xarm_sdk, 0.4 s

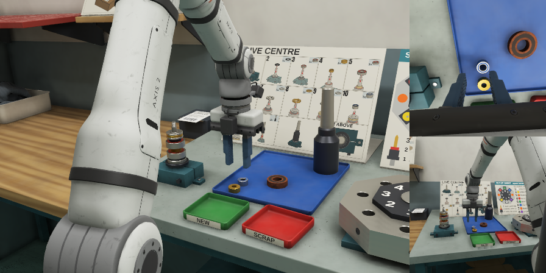R 562 138 63, 0 0 -100, 5 -100 0, 35. Base. Camera -217 -379 446, 75 58 -32, 60 -80 -6
arm.set_servo_cartesian([562.1, 137.6, 62.7, -179.9, 0.0, 3.1])
arm.set_gripper_position(270)
base.move(0.0, 0.0, 0.0)

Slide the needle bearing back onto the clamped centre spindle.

arm.set_servo_cartesian([564.7, 128.5, 51.4, -180.0, -0.2, 3.1])
